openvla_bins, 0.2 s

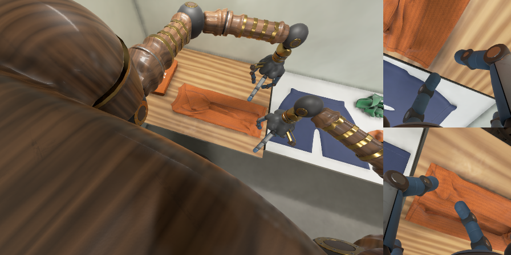R 425 18 733, 0 34 94, -80 -56 20, 44, tips 0 -32 179, 146 0 157, 0 32 179, -146 0 158. L 406 -265 770, 0 34 94, -82 -54 19, 39, tips 0 30 179, 146 0 158, 0 -29 179, -146 0 158. Base. Head 38 70. Camera 1656, 0 -33 -94

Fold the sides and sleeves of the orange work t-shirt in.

130 129 128 128 127 128 58 128 128 128 128 128 128 128 128 128 128 128 128 130 129 128 128 128 128 52 128 128 128 128 128 128 128 128 128 128 128 128 129 126 128 128 128
